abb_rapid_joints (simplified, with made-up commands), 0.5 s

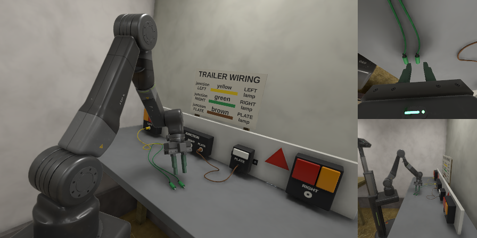R joints 10 37 103 -25 58 140, 415 -202 59, -29 -31 -91, 72 -69 1, 31. Torso joints 545. Base. Camera -256 -341 436, 94 24 -23, 28 -95 12
MoveAbsJ [9.7,36.6,102.6,-24.9,57.6,140.5], v10, fine, tool0;
g_MoveTo 31.3;
Set_torso [545.0];
Set_base [0.0,0.0,0.0];

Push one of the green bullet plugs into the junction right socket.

MoveAbsJ [11.0,38.9,104.2,-26.5,53.9,141.5], v50, fine, tool0;
Set_base [-0.1,0.1,0.0];
